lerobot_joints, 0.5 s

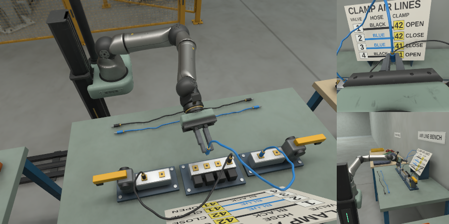R joints 11 77 -90 93 -57 -25 -48, 364 -677 238, 8 -95 -31, -100 -8 0, 14. Torso joints 521. Base. Camera 201 -990 821, 9 64 -76, 98 -18 -3
{"j1.pos": 10.9, "j2.pos": 77.5, "j3.pos": -89.9, "j4.pos": 93.0, "j5.pos": -57.3, "j6.pos": -25.0, "j7.pos": -48.4, "grip.pos": 12, "t1.pos": 521.5, "forward.pos": 0.0, "left.pos": 0.0, "turn_left.pos": 0.0}

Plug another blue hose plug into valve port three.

{"j1.pos": 7.5, "j2.pos": 91.3, "j3.pos": -87.8, "j4.pos": 95.7, "j5.pos": -42.0, "j6.pos": -23.7, "j7.pos": -49.9, "grip.pos": 0, "t1.pos": 521.6, "forward.pos": -0.2, "left.pos": 0.0, "turn_left.pos": 0.0}
